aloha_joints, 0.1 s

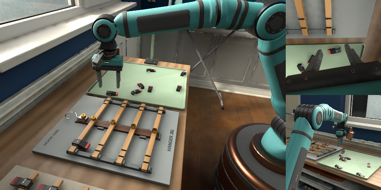R joints -7 29 71 0 80 92, 936 114 77, 0 1 -100, 100 9 0, 62. Base. Camera 738 764 467, 7 -83 -55, -99 -12 4
[-0.128, 0.512, 1.234, 0.007, 1.391, 1.603, 0.56, 0.000, 0.000, 0.000]

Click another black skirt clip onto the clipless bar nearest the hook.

[-0.095, 0.508, 1.271, -0.002, 1.359, 1.550, 0.56, 0.000, 0.000, 0.000]
